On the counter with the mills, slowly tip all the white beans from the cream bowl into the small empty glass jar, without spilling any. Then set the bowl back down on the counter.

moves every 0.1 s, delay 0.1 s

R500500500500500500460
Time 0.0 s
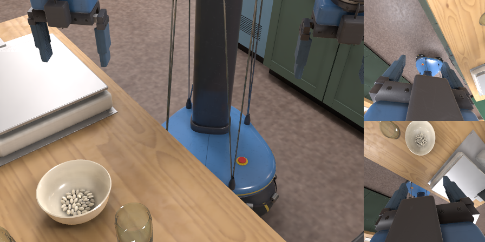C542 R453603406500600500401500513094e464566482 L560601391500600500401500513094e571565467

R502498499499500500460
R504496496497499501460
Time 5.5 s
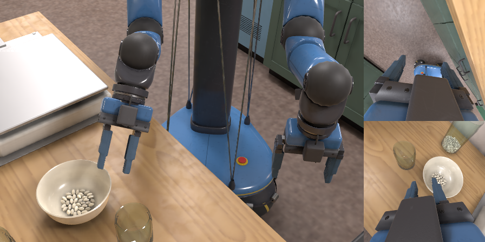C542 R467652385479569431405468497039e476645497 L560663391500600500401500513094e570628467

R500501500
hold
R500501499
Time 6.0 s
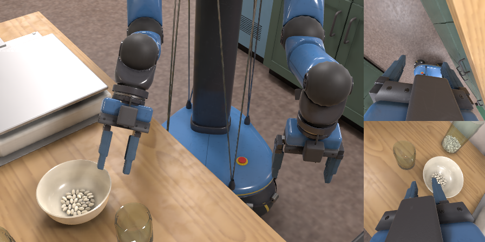C542 R467653384479569431405468496039e476645497 L560663391500600500401500513094e570628467

R497510490 L500500500
R496512488
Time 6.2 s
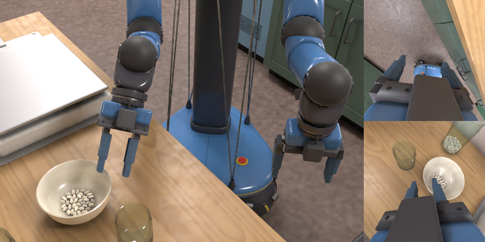C542 R466654382480569431405468496039e475644496 L560663391500600500401500513094e570628467

R496513487
R496512488
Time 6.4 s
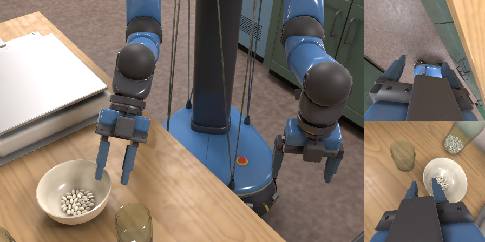C542 R465657379480569431405468496039e475643495 L560663391500600500401500513094e570628467

R497511489
R498510491
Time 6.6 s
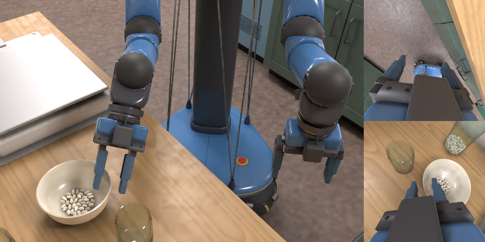C542 R464660377480569431405468496039e475642493 L560663391500600500401500513094e570628467

R498506494
R499503497
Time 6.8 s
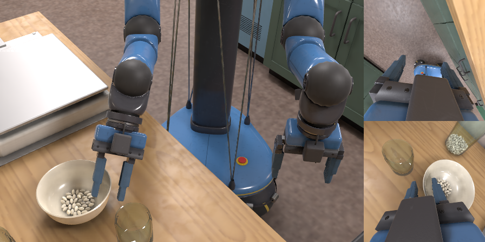C542 R464662375480570431405468496039e474641492 L560663391500600500401500513094e570628467

R500501499
hold
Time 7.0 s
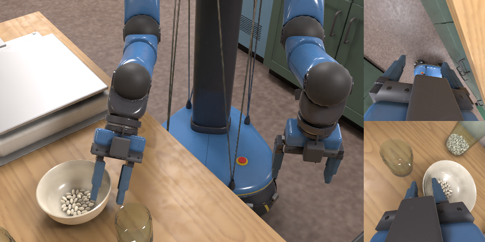C542 R464663374480569431405468496039e474641492 L560663391500600500401500513094e570628467

R500500500500500500461
hold
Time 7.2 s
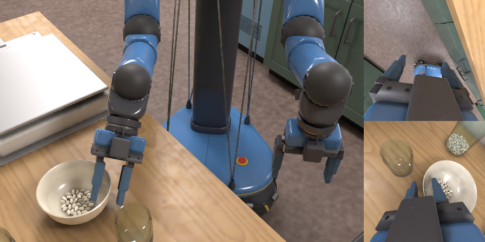C542 R464663374480569431405468496039e474641492 L560663391500600500401500513094e570628467

hold
hold
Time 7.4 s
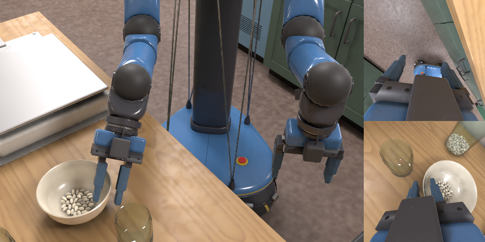C542 R464663374480569431405468496017e474641492 L560663391500600500401500513094e570628467

hold
hold
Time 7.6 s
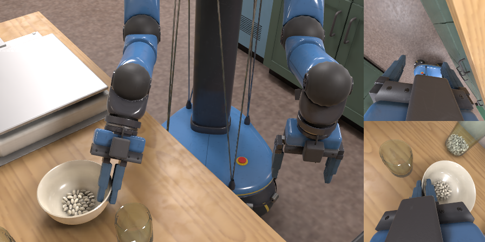C542 R463662374480569431405468496012e474641492 L560663391500600500401500513094e570628467

hold
hold
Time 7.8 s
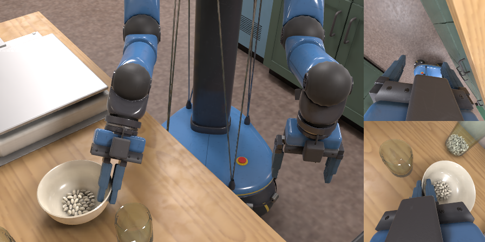C542 R463662374479569431405468496012e474641492 L560663391500600500401500513094e570628467

R501497501
R501492501
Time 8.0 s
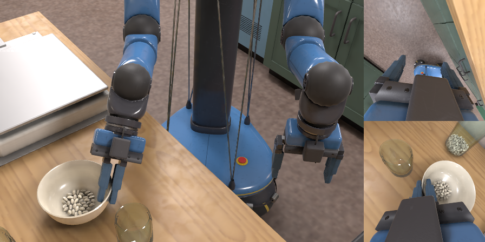C542 R464662374480570431405468496012e474641492 L560663391500600500401500513094e570628467

R501483501
R500474500
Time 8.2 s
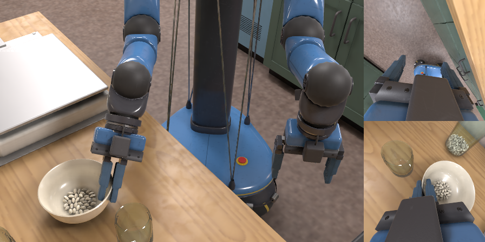C542 R464659374480570431405469496012e474640492 L560663391500600500401500513094e571628467

R500467500
R500465501
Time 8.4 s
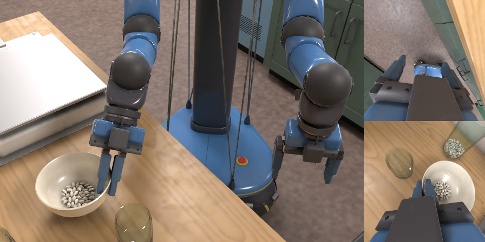C542 R464653374480570431405469496012e474639490 L560663391500600500401500513094e570628467

R500468501
R500473500
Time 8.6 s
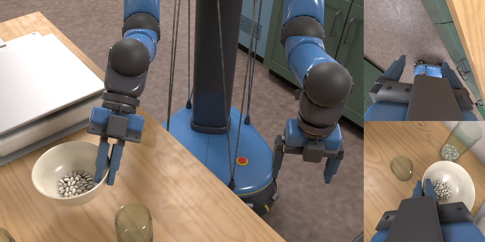C542 R464646374480570431405469496012e475637488 L560663391500600500401500513094e570628467

R500481500
R500488500
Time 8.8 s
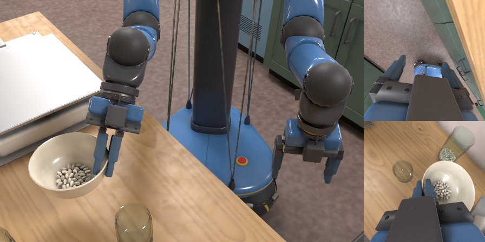C542 R464642374480570431405469496012e475635487 L560663391500600500401500513094e570628467

R500493500
R500497501
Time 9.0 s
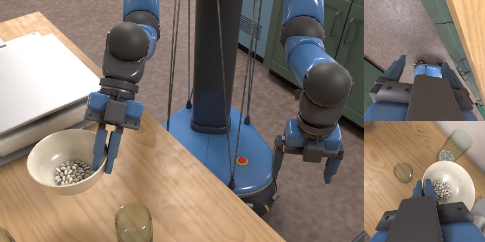C542 R464640374480570431405469496012e475635486 L560663391500600500401500513094e570628467

hold
hold
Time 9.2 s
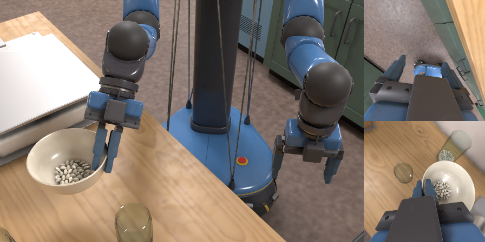C542 R464640374480570431405469496012e475635486 L560663391500600500401500513094e570628467

hold
hold
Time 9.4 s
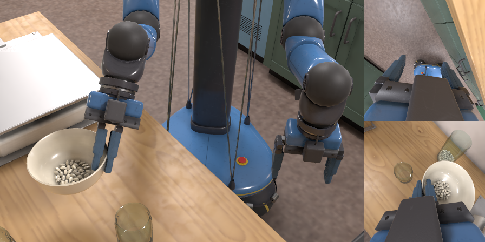C542 R464640374480570431405469496012e474635486 L560663391500600500401500513094e570628467

R503498499
R507497497499501500500
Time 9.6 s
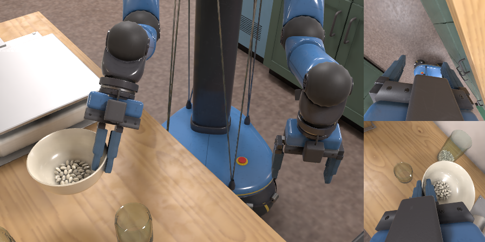C542 R464640374480570431405469496012e475635486 L560663391500600500401500513094e570628467

R514495494498501498500
R520494491498502496500
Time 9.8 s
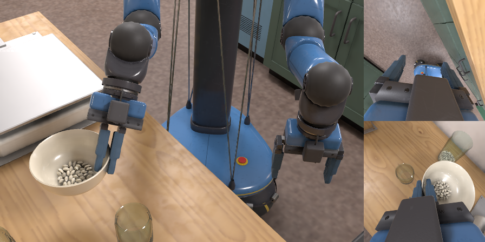C542 R467640372481569430404470497012e476634485 L560663391500600500401500513094e570628467

R525492488499503493500
R529490486499503491500
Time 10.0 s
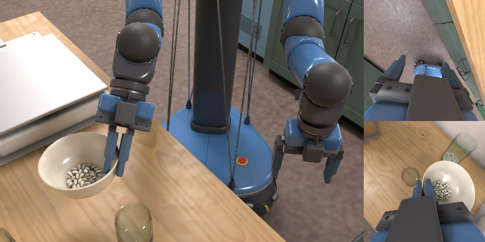C542 R472638369483570430403476500012e478631483 L560663391500600500401500513094e570628467

R530490485499503490500
R531490485499503489500
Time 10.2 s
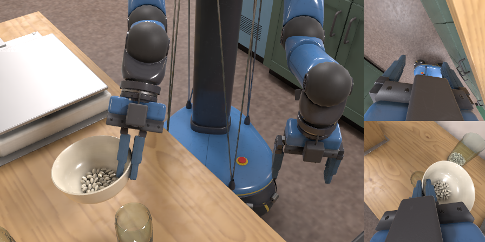C542 R479637366487570430401484502012e480627480 L560663391500600500401500513094e570628467

R531490485499503489500
R530491485500503489500
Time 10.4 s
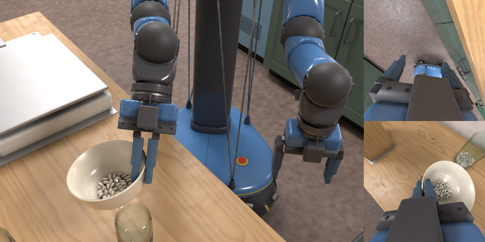C542 R486635362492571430400493505012e482622477 L560663391500600500401500513094e570628467

R530491485500503489500
R530491485499503489500
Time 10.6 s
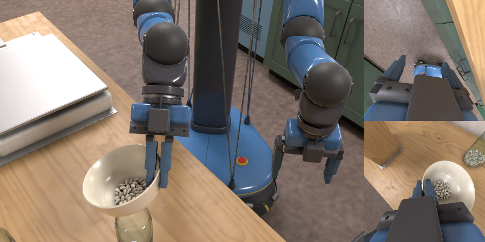C542 R493633358496572430400502507012e485616475 L560663391500600500401500513094e570628467

R529491485498503489500
R528491486499503489500
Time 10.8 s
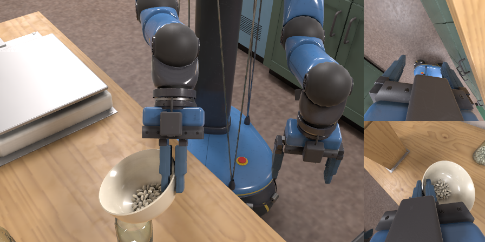C542 R499632355501571429401511510012e487611472 L560663391500600500401500513094e570628467

R524492488499503489500
R520492490498502489500
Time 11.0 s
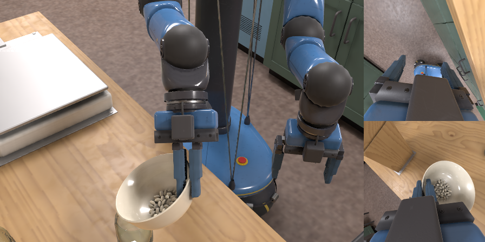C542 R505630352506570429403520512012e488606470 L560663391500600500401500513094e570628467

R512492493498501489500
R505492496499501489500
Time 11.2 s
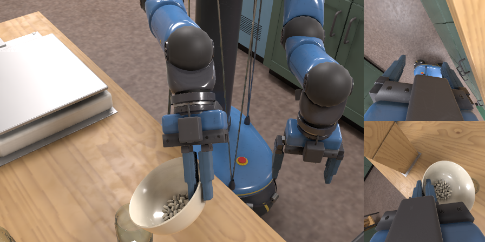C542 R508629350511568428405528513012e488604470 L560663391500600500401500513094e571628467

R498493499499501490500
R495493500498500490500
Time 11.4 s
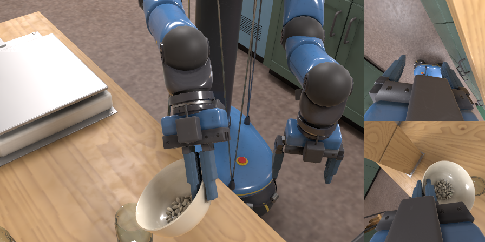C542 R508628349516567427408536513012e487604469 L560663391500600500401500513094e571628467

R493493501498500490500
R493493502499500490500
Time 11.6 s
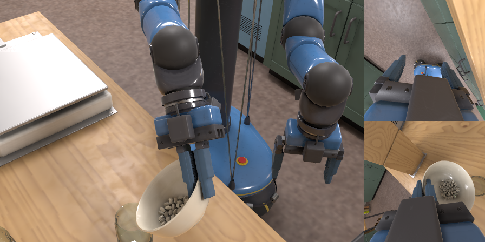C542 R507626349521564426411544513012e484606470 L560663391500600500401500513094e570628467

R492494502499500490500
R492494502498500490500
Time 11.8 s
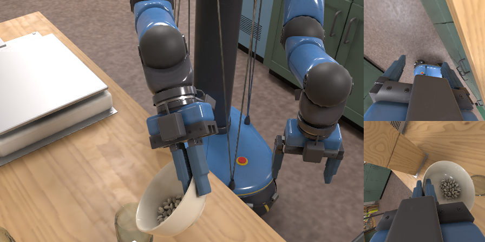C542 R505625349526562426415551512012e482608470 L560663391500600500401500513094e570628467

R491495502498500490500
R492494502498500490500
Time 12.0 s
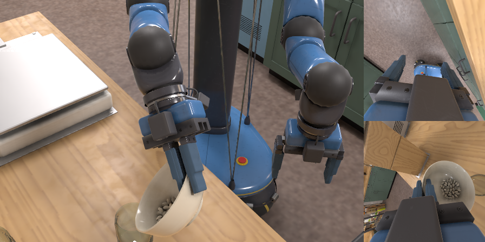C542 R503624350531558425419558512012e479610471 L560663391500600500401500513094e571628467

R493495502499500491500
R494496501499500493500
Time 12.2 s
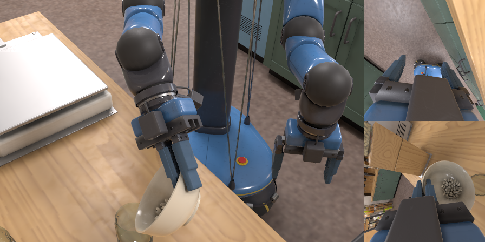C542 R501624350535555424424564511012e477612472 L560663391500600500401500513094e570628467

R496496501499499495500
R497497501500500497500
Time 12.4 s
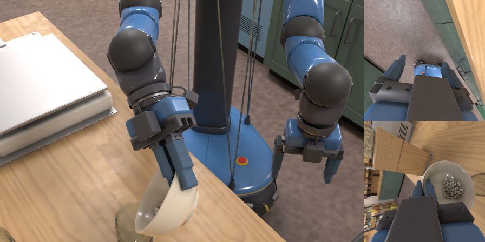C542 R501623350538553424426567510012e476612472 L560663391500600500401500513094e570628467

R498498501500500499500
hold
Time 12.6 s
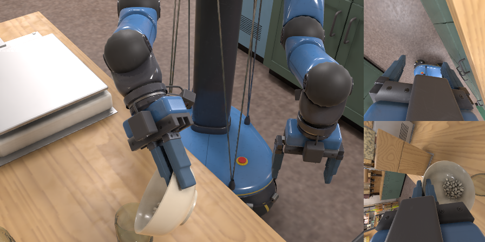C542 R500623350538553424427568510012e476612472 L560663391500600500401500513094e570628467

hold
R500499501500500499500
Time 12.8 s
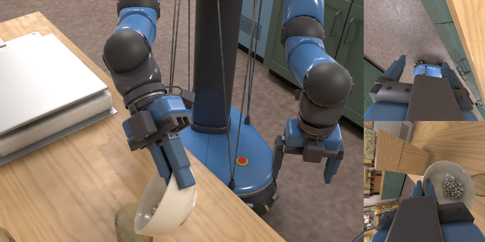C542 R500623350538553424427568510012e476613472 L560663391500600500401500513094e570628467

hold
hold
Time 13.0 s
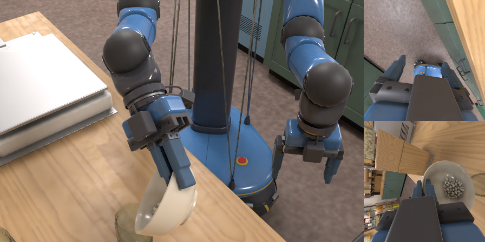C542 R500623350539552424428568510012e475613472 L560663391500600500401500513094e570628467

hold
hold
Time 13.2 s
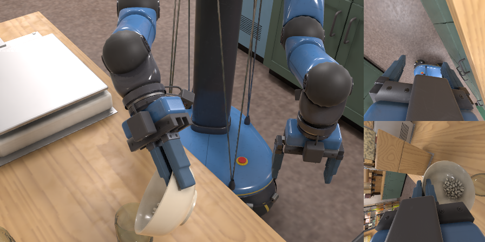C542 R500623350539552424428568510012e475613472 L560663391500600500401500513094e570628467

R501498501
R501497502
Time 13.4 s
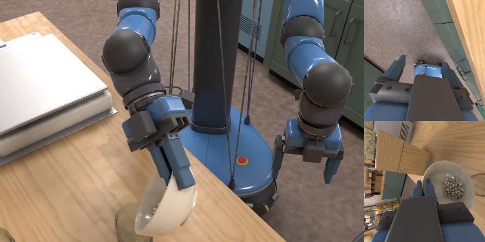C542 R500623350539552424428568510012e475613472 L560663391500600500401500513094e570628467

hold
hold
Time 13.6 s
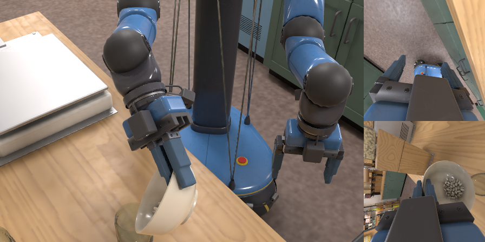C542 R500623350539552424428568510012e476613472 L560663391500600500401500513094e570628467

hold
R499499501500500499500
R499499502500499498500
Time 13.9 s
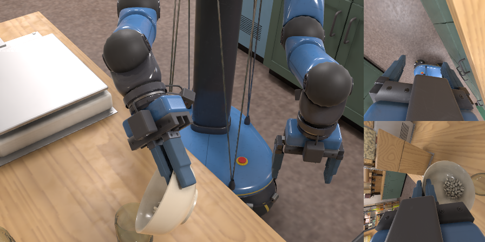C542 R500623350539552424428569510012e475613472 L560663391500600500401500513094e570628467

R498499503500498496500
R496498503500498494500
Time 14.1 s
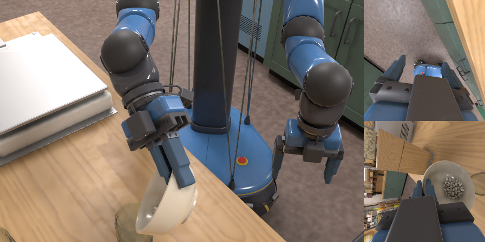C542 R500623351542551425430571509012e474613472 L560663391500600500401500513094e570628467

R493498503500499493500
R492498503499499493500
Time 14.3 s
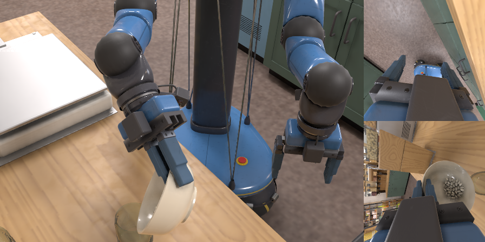C542 R498623351545549425434575509012e473614473 L560663391500600500401500513094e570628467

R492498502499499492500
R491497502499500492500
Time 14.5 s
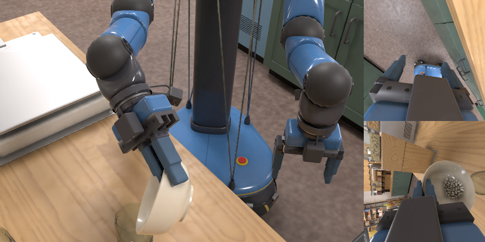C542 R497622352549545425439579508012e471615473 L560663391500600500401500513094e570628467

R490498502499500492500
R492498502499500492500
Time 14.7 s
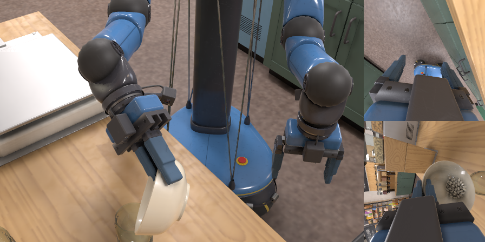C542 R495622352551542425444582507012e469616474 L560663391500600500401500513094e570628467

R492499502499500493500
R492498501498500493500
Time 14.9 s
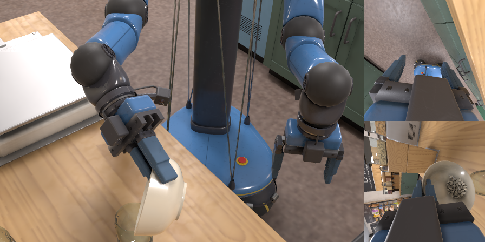C542 R493622352553538425448585506012e467617474 L560663391500600500401500513094e571628467

R493498501499500493500
R494498502499500494500
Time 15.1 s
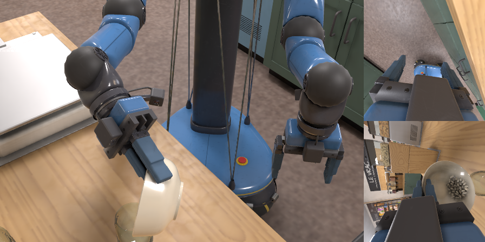C542 R491622352556535424453588506012e466618475 L560663391500600500401500513094e570628467

R495497502499500495500
R495498502499500495500
